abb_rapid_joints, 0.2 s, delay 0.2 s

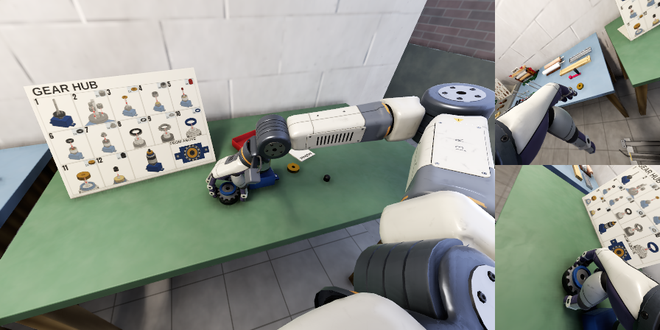R joints 118 72 -124 129 80 -44 21, 450 -222 867, 0 0 -100, 77 64 0, 63, tips 15 7 125, 24 84 125, 6 84 125, -10 40 66, -21 39 60. L joints -50 82 95 110 93 -98 13, 376 499 1090, 0 0 -100, -100 0 0, 96, tips 15 12 123, 21 -106 124, 4 -106 125, -13 -107 122, -28 -104 102. Torso joints 572. Base. Head -36 41. Camera 119 -49 1293, 62 -44 -65, -58 -81 0
T_ROB_R: MoveAbsJ [118.0,72.5,-123.6,129.3,79.7,-44.2,20.7], vmax, fine, tool0;
T_ROB_R: g_MoveTo 62.7;
T_ROB_R: Set_thumb [15.5,6.7,124.8];
T_ROB_R: Set_index [23.8,84.4,125.5];
T_ROB_R: Set_middle [6.4,84.4,125.3];
T_ROB_R: Set_ring [-10.1,40.2,66.0];
T_ROB_R: Set_little [-21.2,38.8,59.5];
T_ROB_L: MoveAbsJ [-49.6,82.4,95.4,110.1,92.7,-98.4,12.7], vmax, fine, tool0;
T_ROB_L: g_MoveTo 96.0;
T_ROB_L: Set_thumb [15.0,12.0,123.1];
T_ROB_L: Set_index [21.1,-105.7,124.2];
T_ROB_L: Set_middle [4.0,-106.2,125.3];
T_ROB_L: Set_ring [-12.6,-106.9,121.5];
T_ROB_L: Set_little [-28.2,-104.4,102.2];
Set_torso [572.4];
Set_base [0.0,0.0,0.0];
Set_head [-35.5,40.7];

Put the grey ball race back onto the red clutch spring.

T_ROB_R: MoveAbsJ [118.0,72.5,-123.6,129.4,79.6,-44.2,20.7], vmax, fine, tool0;
T_ROB_R: g_MoveTo 54.3;
T_ROB_R: Set_thumb [15.3,12.8,124.8];
T_ROB_R: Set_index [23.8,81.3,125.5];
T_ROB_R: Set_middle [6.4,81.9,125.5];
T_ROB_R: Set_ring [-10.2,40.2,65.9];
T_ROB_R: Set_little [-21.6,38.9,59.8];
